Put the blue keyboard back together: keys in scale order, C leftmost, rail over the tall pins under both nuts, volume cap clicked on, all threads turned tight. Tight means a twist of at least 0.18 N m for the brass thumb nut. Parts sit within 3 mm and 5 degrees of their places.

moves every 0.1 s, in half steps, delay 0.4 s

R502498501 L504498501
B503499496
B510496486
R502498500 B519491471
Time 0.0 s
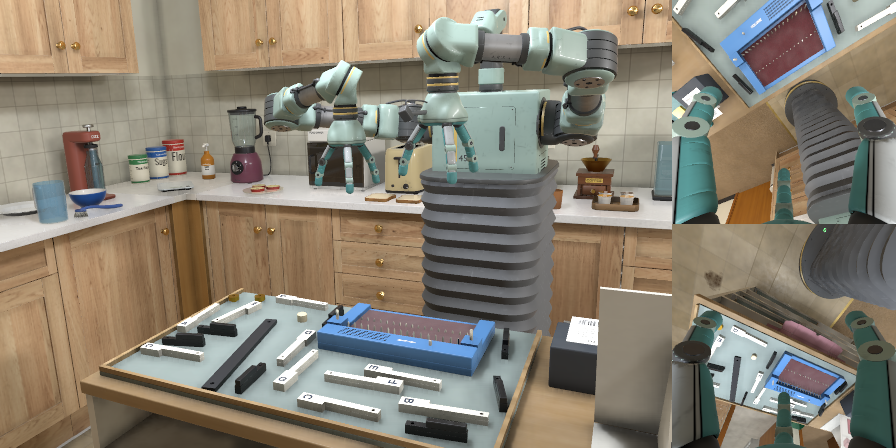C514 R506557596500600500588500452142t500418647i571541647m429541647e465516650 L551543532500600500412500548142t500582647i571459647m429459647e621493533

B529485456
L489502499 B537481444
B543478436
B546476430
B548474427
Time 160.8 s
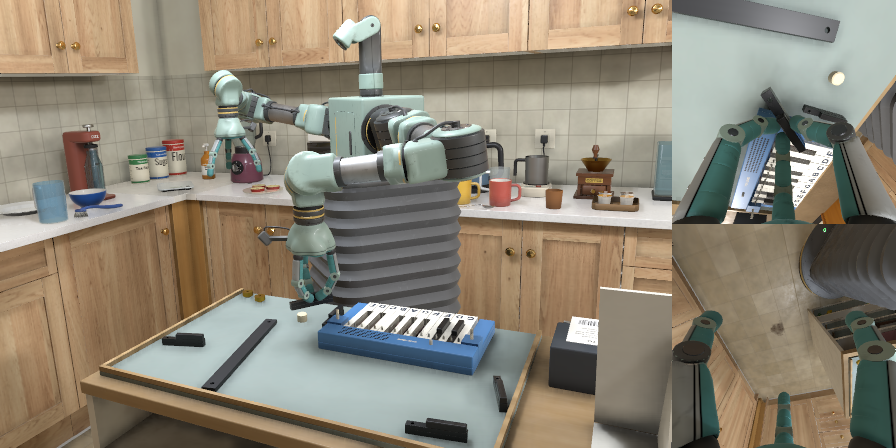C514 R422557682500600500531500405142t500418647i571541647m429541647e429515750 L488599520500600507455494589011t500516646i510493645m490493645e554531507

L658510472504448493500e617470578
L628524478503462495500e586482563
L593536485503474495500
L550530494
L522518497
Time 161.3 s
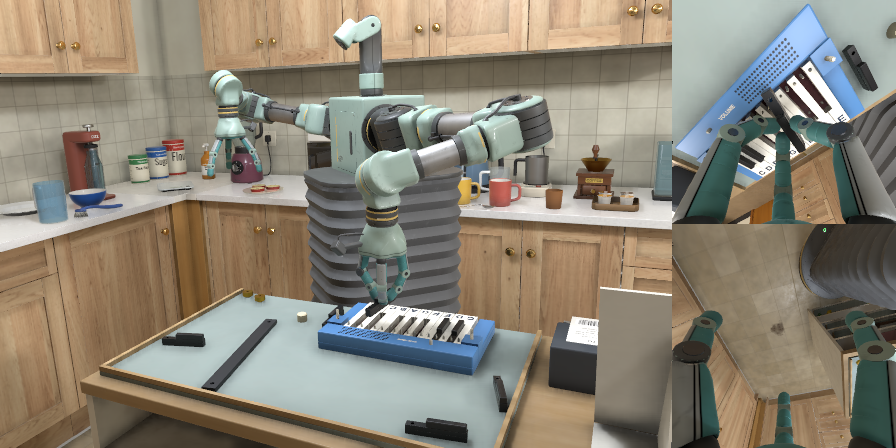C514 R422557682500600500531500405142t500418647i571541647m429541647e429515750 L522600514500599510419494558011t500516646i510493645m490493645e586521519

hold
hold
L503496503498500500500
L503496503
hold
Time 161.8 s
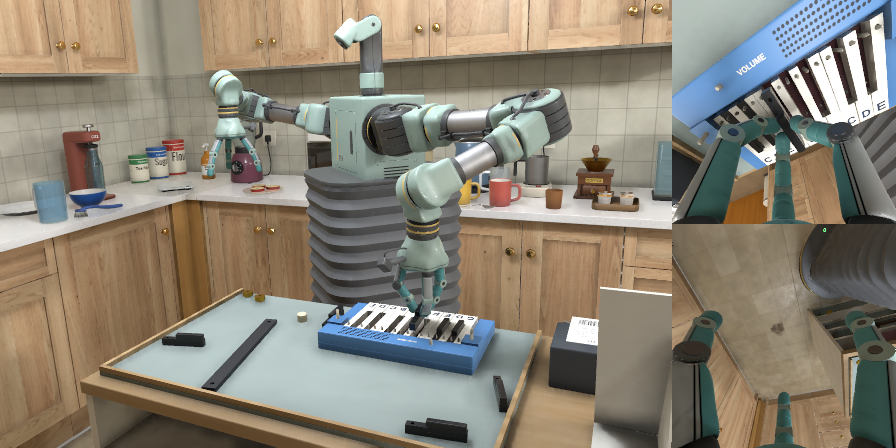C514 R422557682500600500531500405142t500418647i571541647m429541647e429515750 L537605511501599512411495545011t500516646i510493645m490493645e597519528

hold
L499500502500498502500
L499502502
L500504502500496502500
L500506502
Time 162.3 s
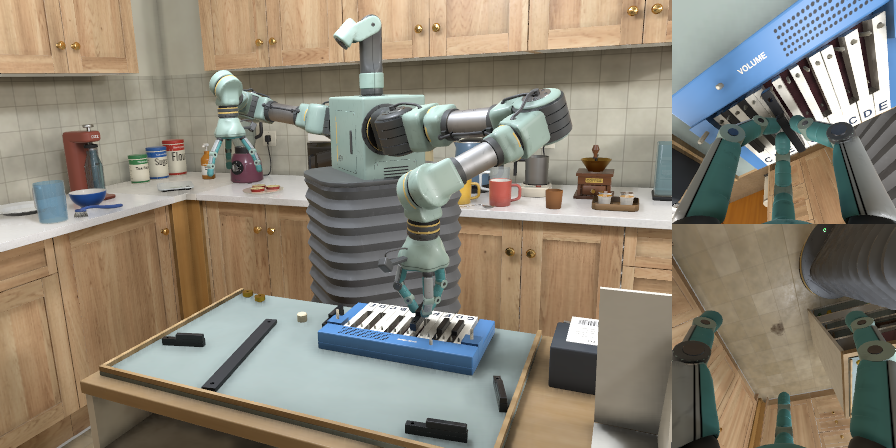C514 R422557682500600500531500405142t500418647i571541647m429541647e429515750 L537605511500599511411495545011t500516646i510493645m490493645e597519528

L502508501
L500510502
L500512502
L500512502498500500500
L503512503496500501500
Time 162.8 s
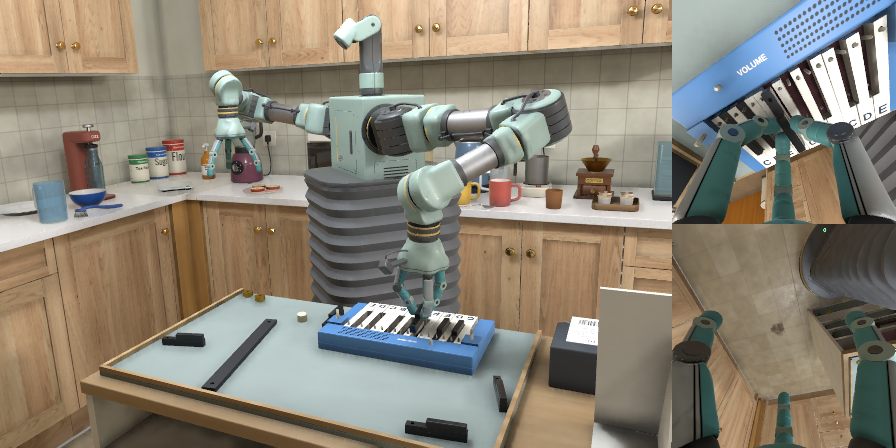C514 R422557682500600500531500405142t500418647i571541647m429541647e429515750 L537606511499599512410494543011t500516646i510493645m490493645e597519528

L503510503495500503500
L503510503491500504500
L503510505489500505500
L503510505487500507500
L503508505485500508500i497503499
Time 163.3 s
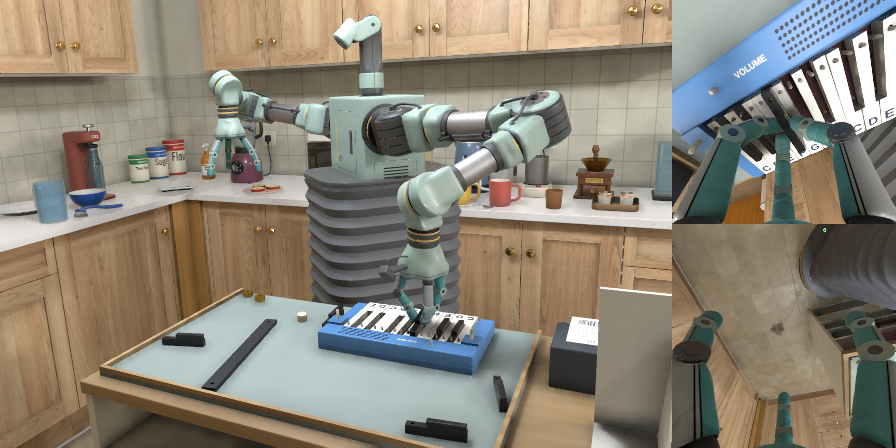C514 R422557682500600500531500405142t500418647i571541647m429541647e429515750 L537609511499599511410495543011t500516646i510493645m490493645e597520528

Lt500497499i500502500m500502500
Lt500501500i504499501m496499501
Lt500503500i507498501m493498502
Lt500503500i507498501
Lt500503500i506498501m494498501
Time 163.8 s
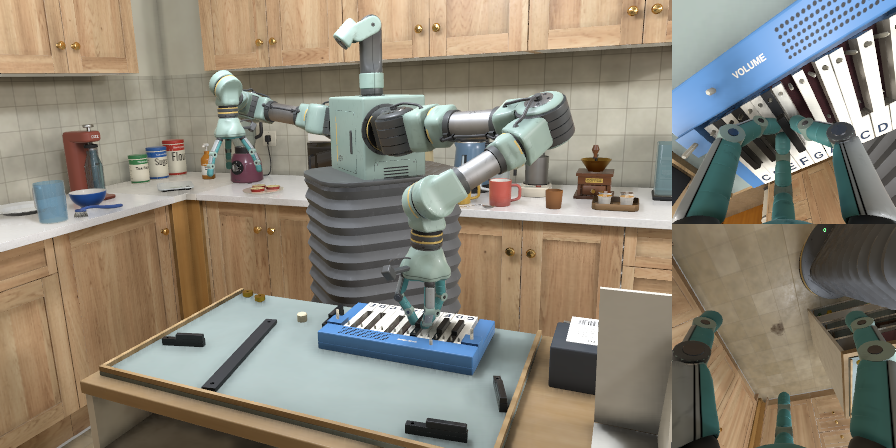C514 R422557682500600500531500405142t500418647i571541647m429541647e429515750 L537612512495600503410494544011t500516646i510493645m490493645e599520530

Lt500501500i502499501
L503498503m496498501
hold
hold
L499470502t500501500i501499500m497498501
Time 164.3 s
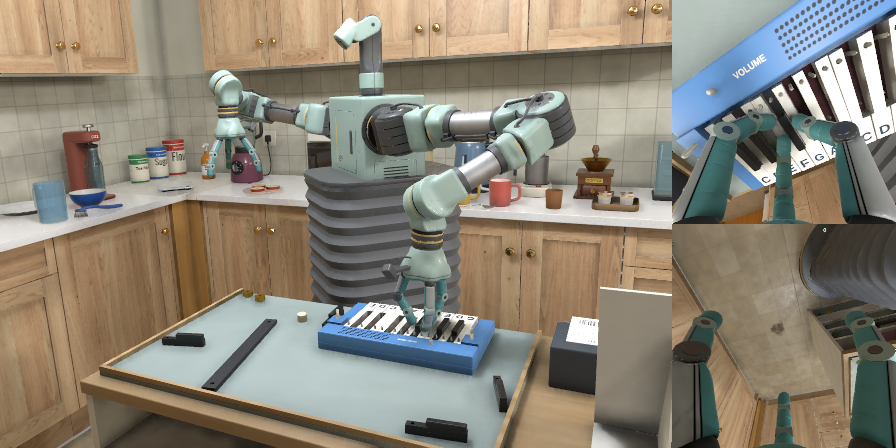C514 R421557682500600500531500405142t500418647i571541647m429541647e429515750 L537612512494600501410494544022t500520647i517490646m484491646e600520531

L486442501500502500500e505488505
L448424505498512500500m499499500
L405428509498522500500m501500500
L367450511498532500500
L348472512500538500500m501501500
L340490512498546499500
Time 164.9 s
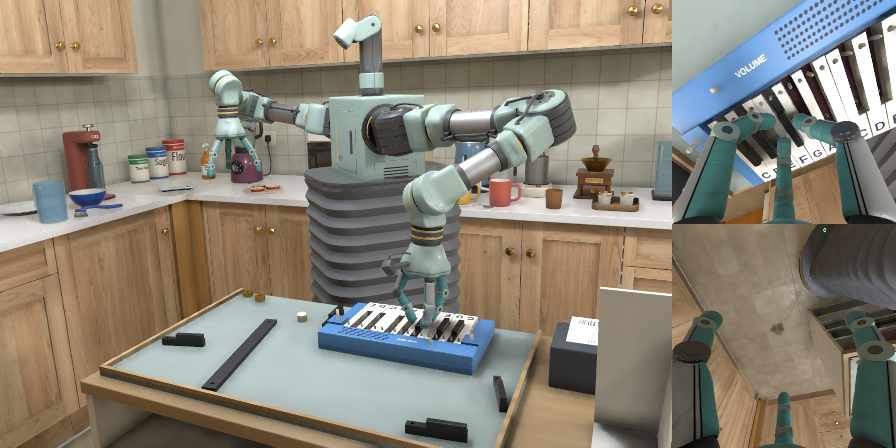C514 R422557682500600500531500405142t500418647i571541647m429541647e429515750 L537609512494600501410494544026t500520647i518490647m481489647e601519531

L340496514498550499500
L341496515498554500500
L343496515498556500500
L343496515498558500500
L342496513496560499500e332546470
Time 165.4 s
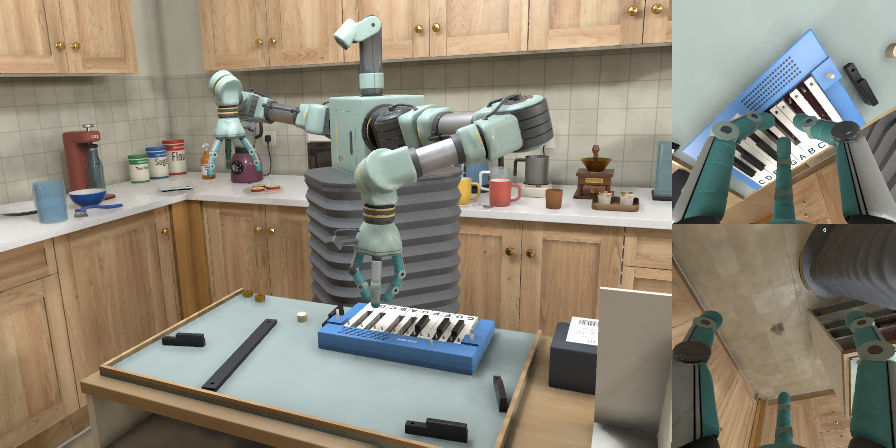C514 R421557682500600500531500405142t500418647i571541647m429541647e428515750 L512599513495600501422495562026t500521647i518490647m481489647e583521518

L340496514496560499500
L340494514496560499500
L340494514498558499500
L343496515498556499500
L342496513498554499500
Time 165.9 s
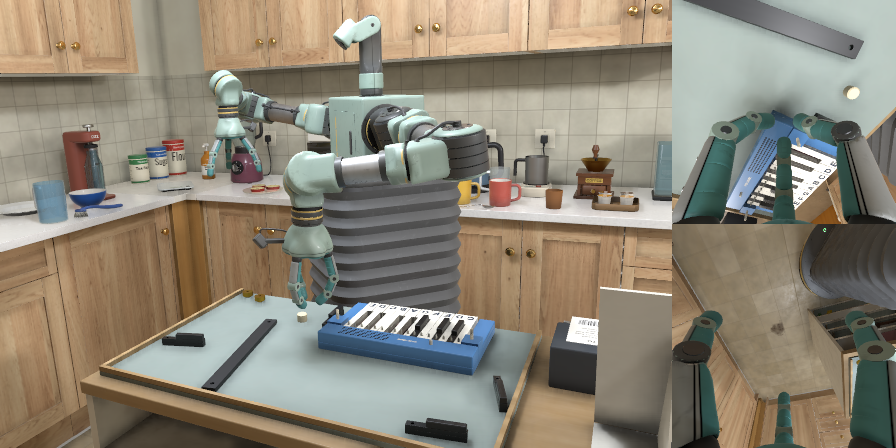C514 R422557682500600500531500405142t500418647i571541647m429541647e429515750 L479599515496600502452496588026t500521647i518490647m481489647e551532506

L342500513496550499500
L346512512496546499500
L357528513496540501500
L395548510498530500500
L438560507498520500500
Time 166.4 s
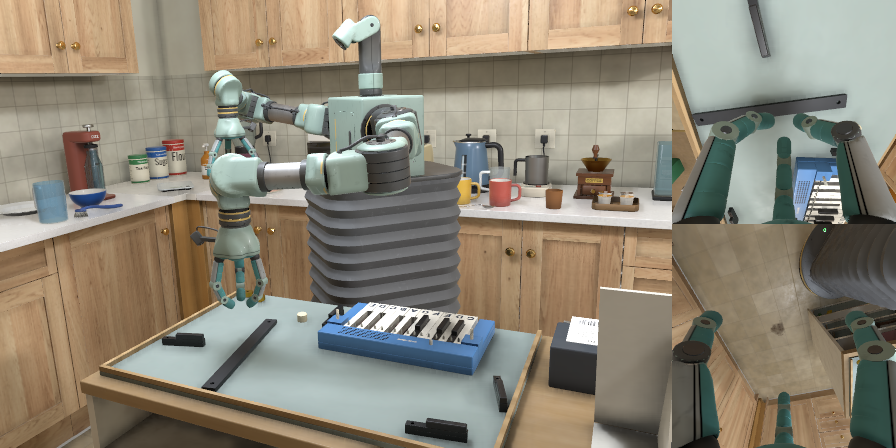C514 R421557682500600500531500405142t500418647i571541647m429541647e429515750 L446599517499600502491498600026t500521647i518490647m481489647e517536508

L476548502
hold
L502506500
hold
hold
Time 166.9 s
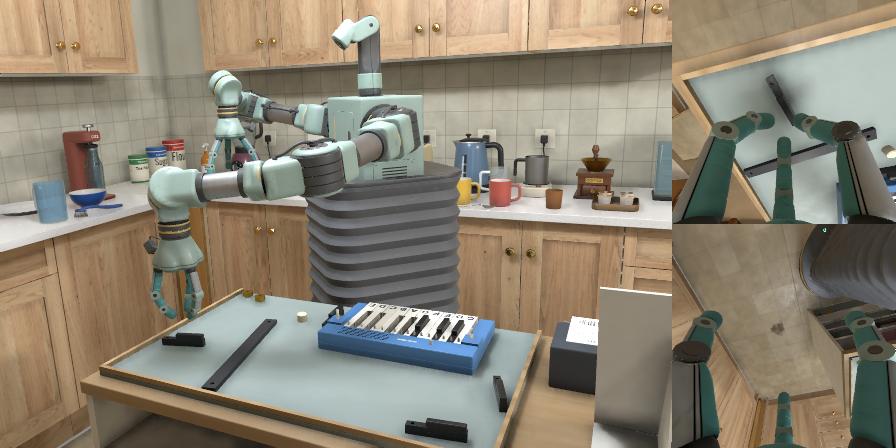C514 R421557683500600500531500405142t500418647i571541647m429541647e429515750 L420606519500600500518500598026t500521647i518490647m481489647e490538519

hold
L502510501
L504522501
L504532501
L504534501
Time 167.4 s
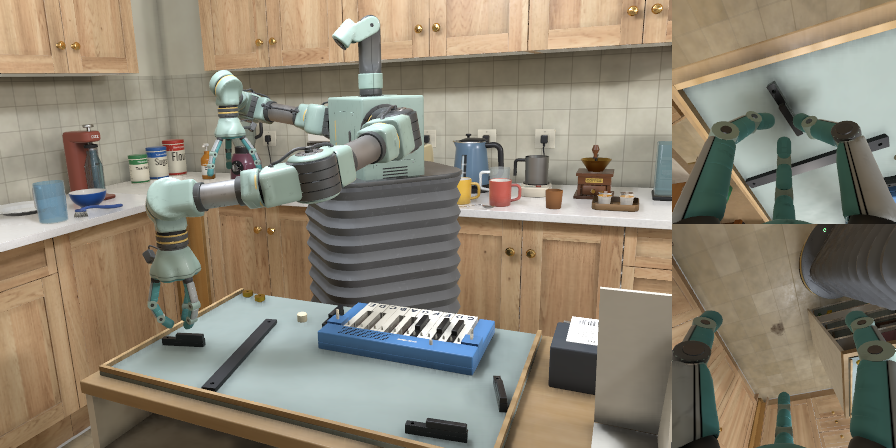C514 R422557683500600500531500405142t500418647i571541647m429541647e429515751 L419609519500600500520500598026t500521647i518490647m481489647e489540520

L502528501
L502522501
hold
hold
hold
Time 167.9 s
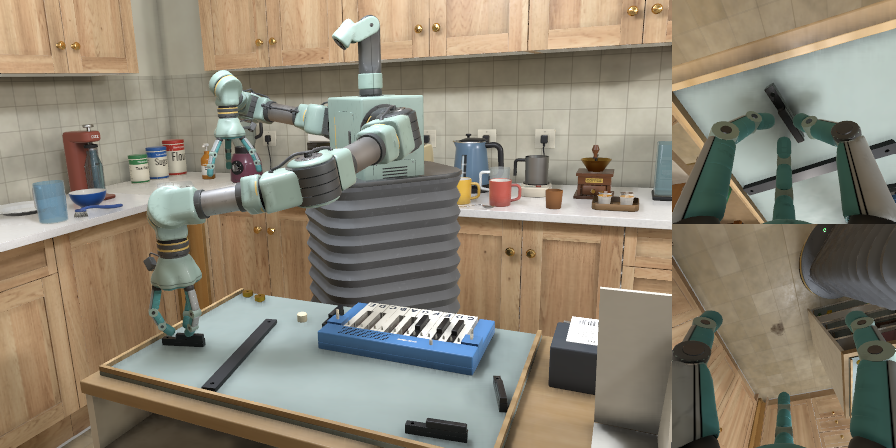C514 R421557683500600500531500405142t500418647i571541647m429541647e429515751 L419614519500600500520500598026t500521647i518490647m481489647e489543520

L502498501t500496500i496502500m504502500
Lt500495500i495503500m505503500
Lt500495500m505503500
Lt500498499i497502498m504502498
Lt500495497i493504496m507504496
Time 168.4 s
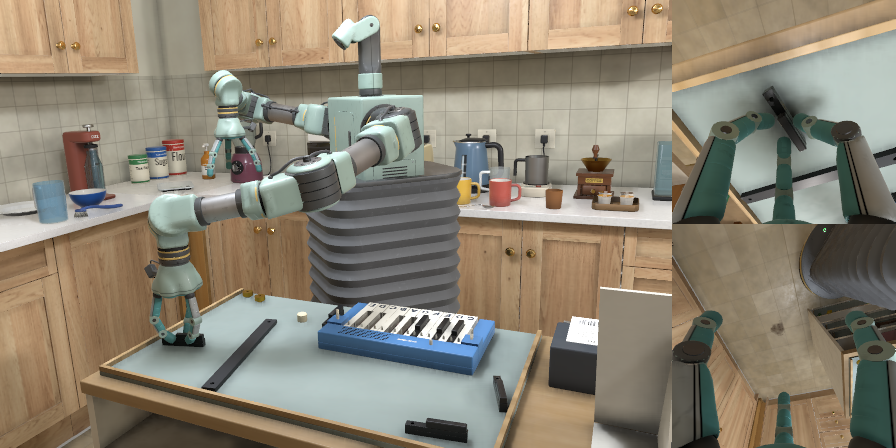C514 R421557683500600500531500405142t500418647i571541647m429541647e429515751 L419617519500600500520500598026t500521647i518490647m481489647e489544521

hold
Lt500494498
Lm504503498
hold
hold
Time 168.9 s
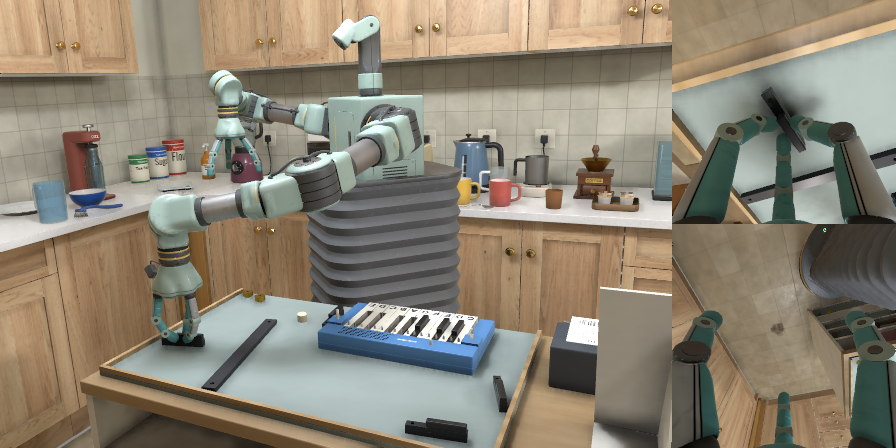C514 R421557683500600500531500405142t500418647i571541647m429541647e429515751 L419617519500600500520500598014t500516646i512492645m488492645e489545521

hold
hold
hold
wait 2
L502482501
L504462501
